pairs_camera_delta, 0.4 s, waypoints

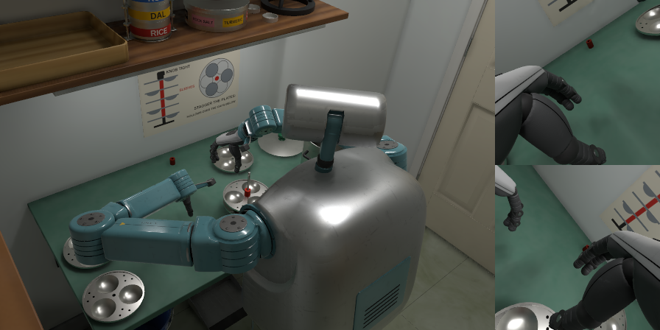R -69 -4 1403, -9 80 59, -82 -39 41, 70, tips 15 4 124, 21 89 125, 4 89 125. L -198 121 1368, 13 67 73, 58 55 -61, 70, tips 15 -4 124, 21 -89 126, 4 -89 126. Base. Camera 1042, 6 -78 -62

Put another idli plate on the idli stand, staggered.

R: position x=-130 y=+98 z=+19 rotation rx=-5.7 ry=+9.2 rz=+12.7 thumb thumb_x=+0 thumb_y=+0 thumb_z=+0 index index_x=+0 index_y=+1 index_z=+0 middle middle_x=+0 middle_y=+0 middle_z=+0 | L: position x=-146 y=+36 z=-38 rotation rx=-4.0 ry=-1.0 rz=+3.5 grip=+1 index index_x=+0 index_y=-1 index_z=+0 middle middle_x=+0 middle_y=+0 middle_z=+0 | base forward=-1 left=+1 turn_left=+0.0
